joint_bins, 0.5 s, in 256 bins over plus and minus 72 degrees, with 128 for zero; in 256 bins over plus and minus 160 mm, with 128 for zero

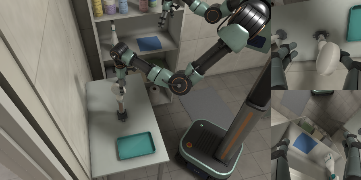R joints 43 -12 72 -10 -115 -86, 604 -141 332, 0 0 -100, 0 100 0, 126, tips 0 -75 146, 12 74 147, -12 74 147. L joints 23 32 81 31 -102 -56, 526 446 248, 5 -1 -100, -63 78 -4, 93, tips 0 56 145, 12 -54 146, -12 -54 146. Torso joints 918. Base. Camera -27 1000 1069, 43 -51 -74, -80 -60 -4

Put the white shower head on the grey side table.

128 128 129 128 128 128 255 128 128 128 128 128 128 128 128 128 132 132 116 128 131 91 149 128 119 127 128 138 128 128 139 128 128 128 128 128
